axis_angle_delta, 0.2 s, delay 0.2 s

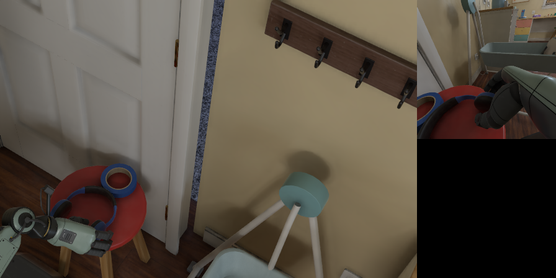R 171 361 501, 0 62 -79, 100 1 0, 62, tips 19 15 149, 27 96 150, 5 96 150, -16 98 145. Camera 800 -314 2243, -24 53 -81, 85 52 8

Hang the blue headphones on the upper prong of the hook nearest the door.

position: 0.0 0.0 0.0; gripper: 4.4; thumb: 0.0 1.0 0.0; index: 0.0 -1.0 0.0; middle: 0.0 -1.1 0.0; ring: 0.0 -1.1 0.0
